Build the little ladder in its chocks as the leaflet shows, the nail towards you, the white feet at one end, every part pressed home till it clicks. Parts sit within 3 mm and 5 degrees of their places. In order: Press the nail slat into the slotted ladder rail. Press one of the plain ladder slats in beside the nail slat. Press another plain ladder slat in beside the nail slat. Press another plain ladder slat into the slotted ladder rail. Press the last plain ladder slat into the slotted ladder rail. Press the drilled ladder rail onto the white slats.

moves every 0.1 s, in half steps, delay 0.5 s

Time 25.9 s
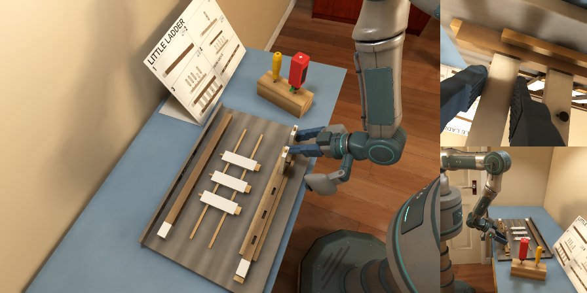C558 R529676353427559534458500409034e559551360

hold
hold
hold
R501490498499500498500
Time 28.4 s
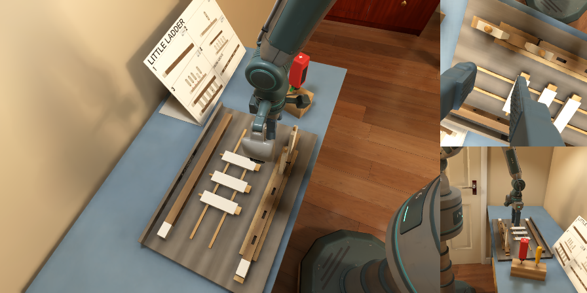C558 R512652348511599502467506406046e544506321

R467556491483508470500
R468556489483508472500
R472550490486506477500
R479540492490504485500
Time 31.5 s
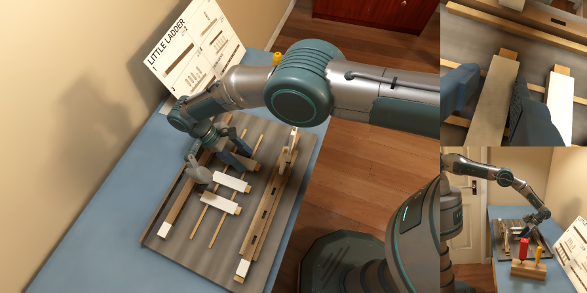C558 R495687344556578474457500410042e524579325

R504492499
R504474499
R503454497503500505500
R506448485506498514500
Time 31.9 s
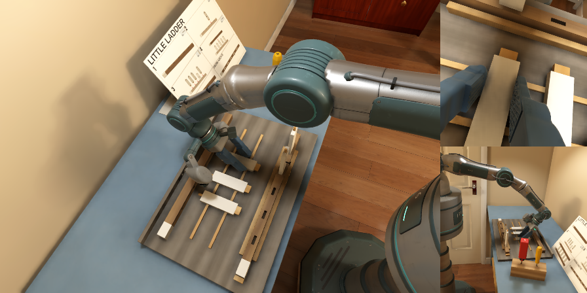C558 R495687344557578473457500410034e524579325

R509452474510498524500
R511462470515498529500
R509470469514498531500
R508474471514498531500
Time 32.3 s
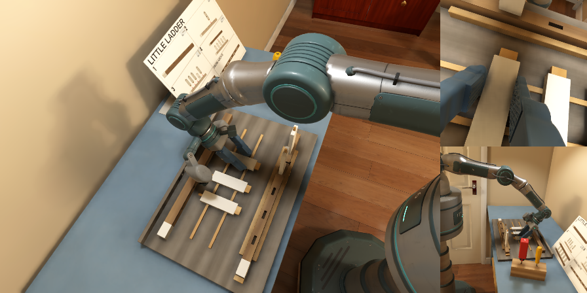C558 R495683344556579474457500410034e524572325

R508474473514498531500
R508474473514498533500
R508474473514498533500
R509474474514500533500
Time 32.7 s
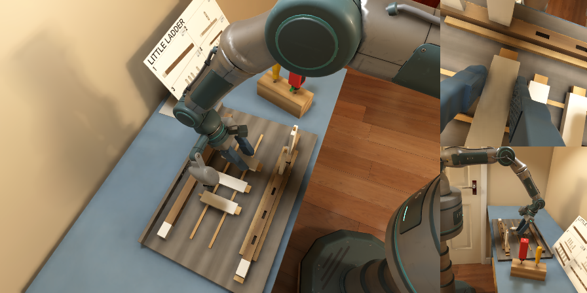C558 R497675338539591483459501409034e525543321

R509476474514500533500
R511478476514498533500
R512482479516500533500
R515486483516502533500
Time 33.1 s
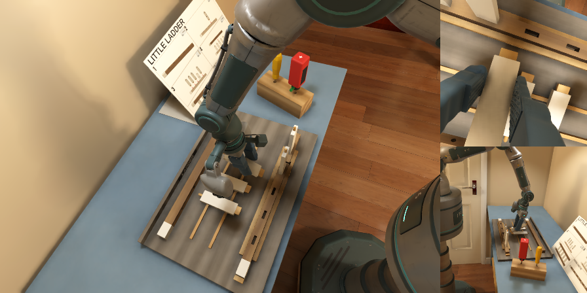C558 R498670332515599494461500408034e529524316

R519490485514502533500
R522494488514502533500
R524498488516502533500
R526498489516502532500
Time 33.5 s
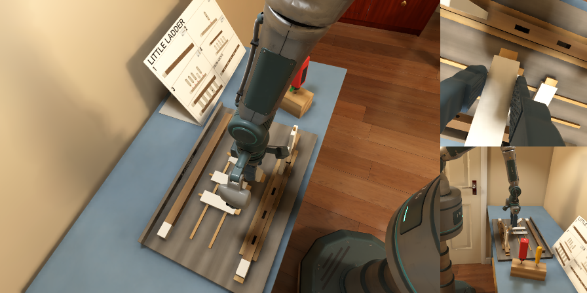C558 R500666326490599505461500408034e533512311

R526496489516502532500
R528496489516502533500
R528496489516502533500
R526500489516502533500
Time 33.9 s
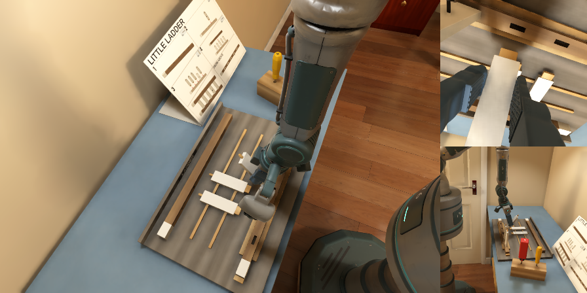C558 R504666323466593515459500409034e534512310

R524504488516500533500
R521512491515500529500
R514520494514500525500
R507522496508500517500
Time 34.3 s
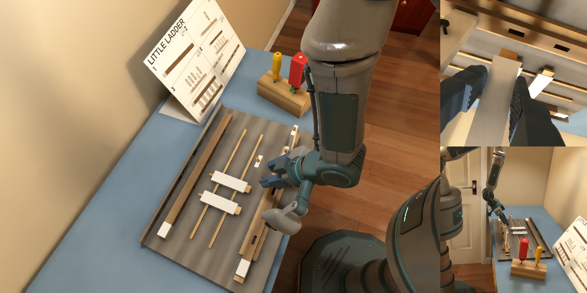C558 R510665321446580525458500409034e529521312

R504518499
R504510501
hold
hold
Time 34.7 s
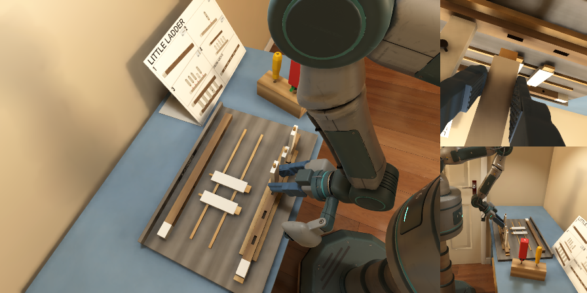C558 R514668319431564533458501409034e521542314

hold
R501500498
R497502497
R497504497498500499500
